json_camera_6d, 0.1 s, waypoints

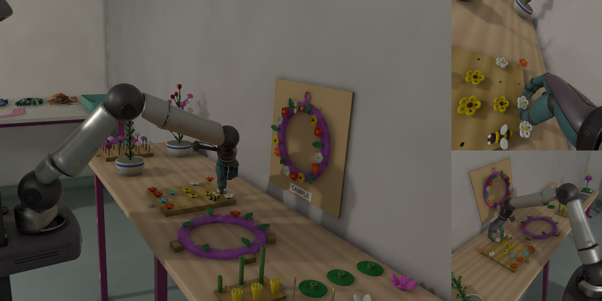R -14 129 1482, -3 96 26, 3 -26 96, 32, tips 15 23 124, 24 70 125, 7 70 126, -10 40 66, -21 39 60. Base. Camera 557, 3 -96 -26
{"arm": {"position": [-0.014, 0.129, 1.482], "rotation": [-0.999, -0.039, 0.020, 0.029, -0.262, 0.965], "gripper": 0.032, "thumb": [0.015, 0.023, 0.124], "index": [0.024, 0.070, 0.125], "middle": [0.007, 0.070, 0.126], "ring": [-0.010, 0.040, 0.066], "little": [-0.021, 0.039, 0.060]}, "base": [0.000, 0.000, 0.000]}

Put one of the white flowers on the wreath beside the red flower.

{"arm": {"position": [-0.014, 0.135, 1.484], "rotation": [-0.999, -0.044, 0.022, 0.033, -0.266, 0.963], "gripper": 0.022, "thumb": [0.015, 0.028, 0.124], "index": [0.024, 0.065, 0.125], "middle": [0.007, 0.062, 0.125], "ring": [-0.010, 0.040, 0.066], "little": [-0.021, 0.039, 0.060]}, "base": [-0.001, 0.000, 0.000]}
